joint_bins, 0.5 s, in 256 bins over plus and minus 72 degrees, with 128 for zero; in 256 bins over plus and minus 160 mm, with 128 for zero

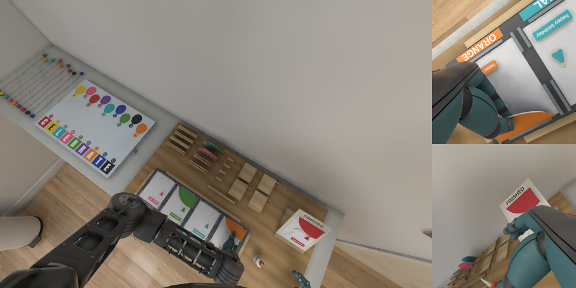R joints -37 55 -81 87 62 99 48, -24 -251 145, 63 76 -13, 77 -64 -1, 96, tips 16 -12 123, 24 106 124, 6 106 126, -10 40 66. L joints 31 9 -117 107 11 -82 -89, 124 -72 56, 66 -37 -65, 60 -27 76, 0, tips 15 -37 125, 17 -51 126, 6 -43 68, -10 -41 61. Torso joints 676. Base. Head 3 69. Camera 216 3 874, 36 2 -93, 4 -100 0

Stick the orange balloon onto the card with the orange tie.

128 128 128 128 128 128 128 255 128 128 128 128 128 128 128 128 128 128 128 128 130 121 148 112 180 120 103 55 128 142 127 126 111 128 128 128 131 128 129 131 128 128 128 128 128 128
